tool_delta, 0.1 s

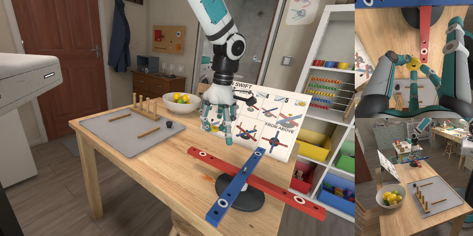R 145 252 525, 0 100 1, -100 0 9, 29, tips 0 -22 146, 100 -32 140, 14 18 146, -13 18 146, -94 -31 143. Base. Camera 1175, 3 40 92, 100 -8 0

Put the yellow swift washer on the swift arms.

R541465499501501505485t500511495i500500500m493493496r508492495l500500500
